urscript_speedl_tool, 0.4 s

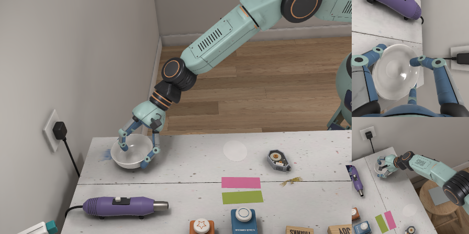R -202 689 686, -64 61 -47, -76 -39 52, 82, tips 0 -63 146, 6 4 137, -61 46 147. Camera 1512, -6 65 76, 100 9 0

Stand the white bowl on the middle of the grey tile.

speedl(in_tool([0.029, 0.033, -0.071, 0.00, 0.00, 0.00]), a=5)
rq_move(136)
set_thumb([0.000, 0.000, 0.000])
set_index([0.000, 0.000, 0.000])
set_middle([-0.003, 0.000, 0.000])
